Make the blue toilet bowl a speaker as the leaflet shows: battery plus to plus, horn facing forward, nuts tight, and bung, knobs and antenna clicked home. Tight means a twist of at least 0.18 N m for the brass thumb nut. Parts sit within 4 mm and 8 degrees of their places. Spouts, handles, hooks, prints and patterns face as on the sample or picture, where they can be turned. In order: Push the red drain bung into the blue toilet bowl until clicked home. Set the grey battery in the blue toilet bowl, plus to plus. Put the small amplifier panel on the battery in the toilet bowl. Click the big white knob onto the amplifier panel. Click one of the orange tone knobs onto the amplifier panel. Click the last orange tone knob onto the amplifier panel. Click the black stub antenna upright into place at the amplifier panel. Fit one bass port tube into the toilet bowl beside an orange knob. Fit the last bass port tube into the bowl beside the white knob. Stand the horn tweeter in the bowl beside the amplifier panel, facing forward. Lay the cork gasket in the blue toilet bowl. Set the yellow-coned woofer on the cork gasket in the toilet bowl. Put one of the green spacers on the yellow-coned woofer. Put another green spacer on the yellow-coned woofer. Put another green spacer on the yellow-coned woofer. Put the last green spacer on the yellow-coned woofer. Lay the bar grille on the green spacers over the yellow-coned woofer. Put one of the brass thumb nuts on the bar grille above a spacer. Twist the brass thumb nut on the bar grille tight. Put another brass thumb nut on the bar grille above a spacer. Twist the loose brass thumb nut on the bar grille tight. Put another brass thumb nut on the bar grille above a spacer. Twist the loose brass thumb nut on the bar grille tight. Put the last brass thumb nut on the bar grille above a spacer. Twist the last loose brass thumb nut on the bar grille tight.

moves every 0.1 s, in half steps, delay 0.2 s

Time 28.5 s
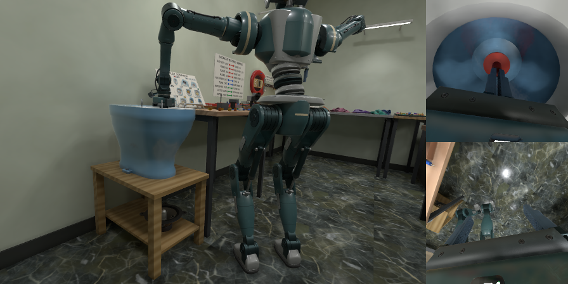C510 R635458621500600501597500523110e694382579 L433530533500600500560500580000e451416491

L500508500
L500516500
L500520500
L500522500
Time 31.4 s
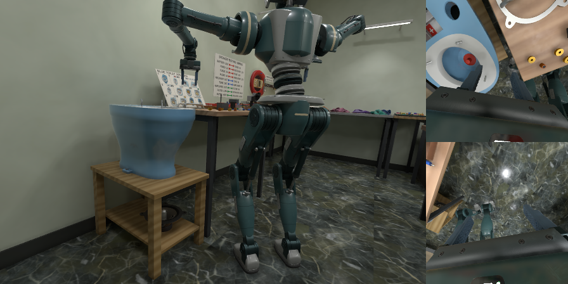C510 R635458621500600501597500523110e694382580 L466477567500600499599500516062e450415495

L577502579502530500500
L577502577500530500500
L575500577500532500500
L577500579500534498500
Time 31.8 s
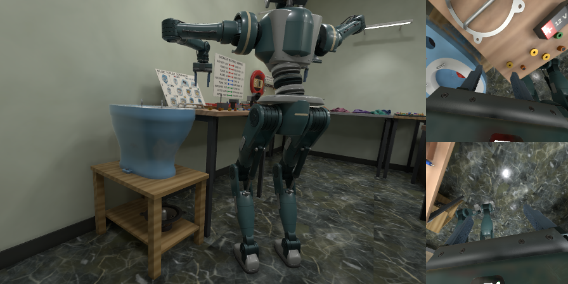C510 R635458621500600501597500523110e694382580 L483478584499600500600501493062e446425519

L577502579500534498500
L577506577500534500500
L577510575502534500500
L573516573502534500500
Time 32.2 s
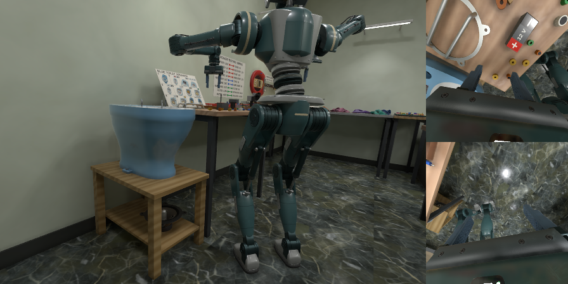C510 R635458621500600501597500523110e694382580 L500478601500600499595500468062e452434545

L556526558502530500500e538510569
L538536539500522500500e527512542
L519538519500512498500
L506538504
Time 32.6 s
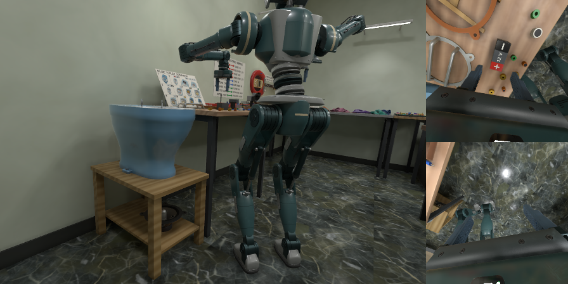C510 R635458621500600501597500523110e694382579 L512483613499600499586500448062e460437561

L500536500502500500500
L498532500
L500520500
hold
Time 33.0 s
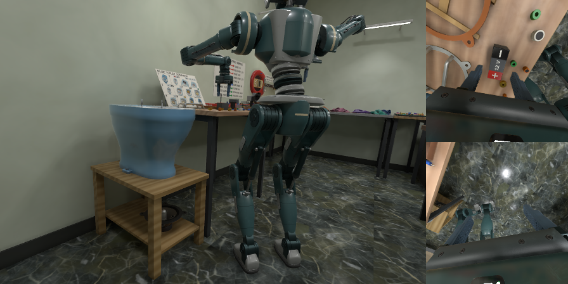C510 R635458621500600501597500523110e694382579 L513491614500600500585500447062e461441560

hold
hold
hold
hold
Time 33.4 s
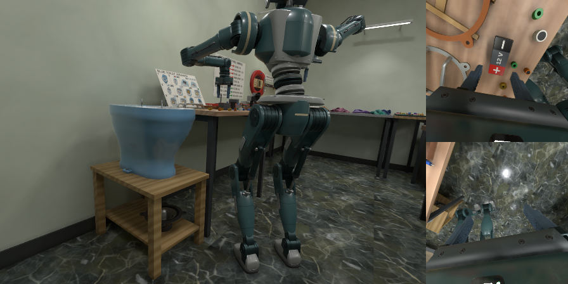C510 R635458621500600501597500523110e694382579 L513492614500600500585500447062e461441560

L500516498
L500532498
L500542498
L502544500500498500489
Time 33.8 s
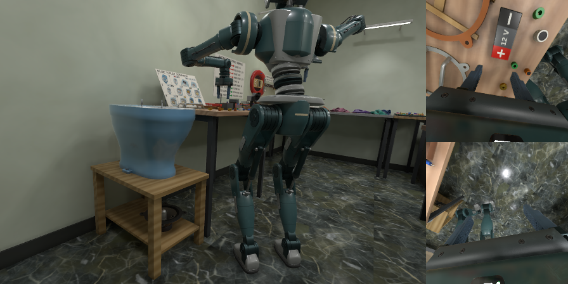C510 R635458621500600501597500523110e694382579 L513495614500600500585500447062e461442560

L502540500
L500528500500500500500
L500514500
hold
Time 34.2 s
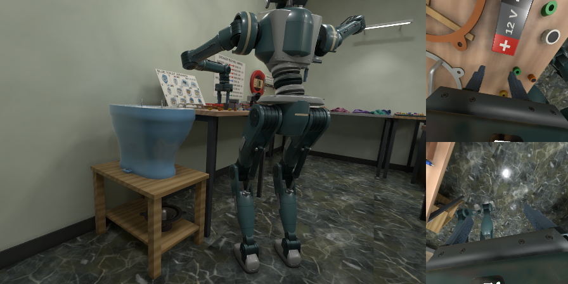C510 R635458621500600501597500523110e694382579 L513503614500600500585500448051e462446559

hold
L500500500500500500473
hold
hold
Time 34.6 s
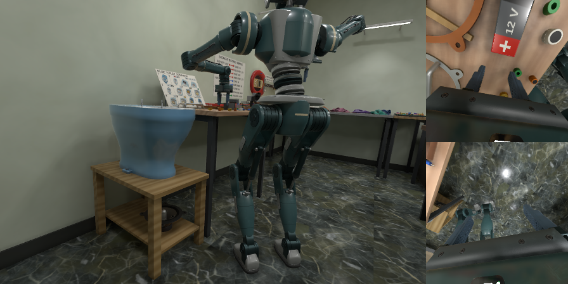C510 R635458621500600501597500523110e694382579 L513504614500600500585500447050e462446559

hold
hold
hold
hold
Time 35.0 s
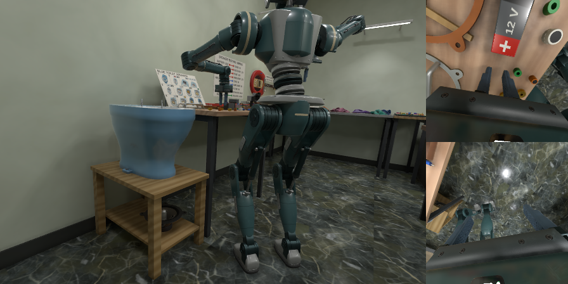C510 R635458621500600501597500523110e694382579 L513504614500600500585500447024e462446559

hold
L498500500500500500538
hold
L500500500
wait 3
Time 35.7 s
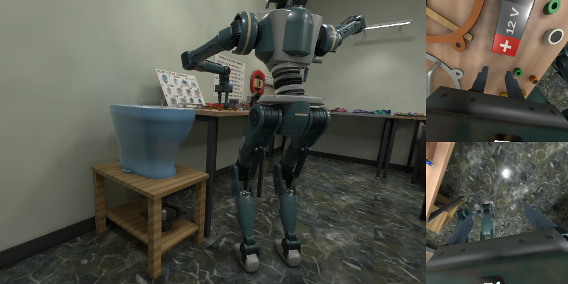C510 R635458621500600501597500523110e694382579 L513504614500600500585500447047e462446559

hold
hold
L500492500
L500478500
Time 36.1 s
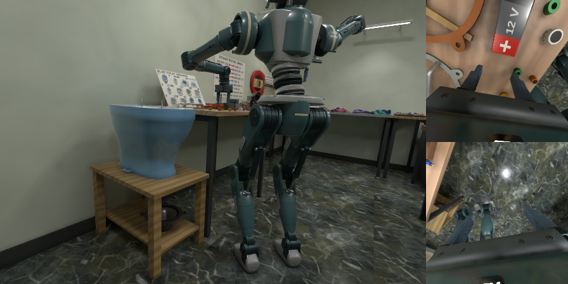C510 R635458621500600501597500523110e694382579 L513504614500600500585500447062e462446559

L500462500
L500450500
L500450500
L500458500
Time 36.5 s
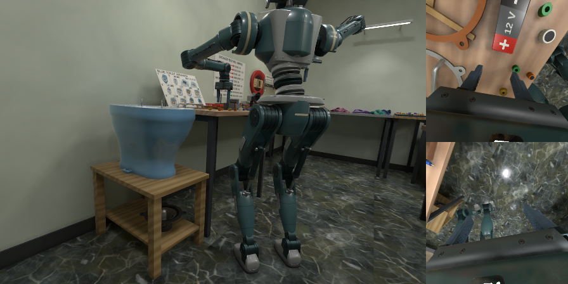C510 R635458621500600501597500523110e694382579 L513496614500600500585500447062e462443560

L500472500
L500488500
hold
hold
